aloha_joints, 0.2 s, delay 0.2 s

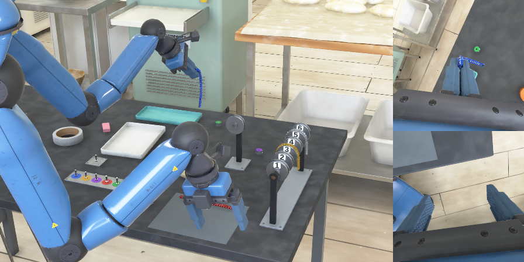R joints -5 8 121 0 -112 133, 501 -176 119, 29 3 -96, 77 -61 21, 94. L joints 32 29 96 5 -83 122, 631 540 201, 61 29 -74, -27 -80 -53, 6. Torso joints 671. Base. Camera 172 -1281 890, 22 88 -43, 97 -26 -3
[0.561, 0.508, 1.670, 0.082, -1.446, 2.126, 0.07, -0.093, 0.142, 2.110, 0.002, -1.958, 2.314, 1.00, 0.671, 0.000, 0.000, 0.000]

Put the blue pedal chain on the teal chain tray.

[0.638, 0.560, 1.458, 0.025, -1.283, 2.042, 0.00, -0.092, 0.142, 2.110, 0.001, -1.958, 2.313, 1.00, 0.671, 0.000, 0.000, 0.000]
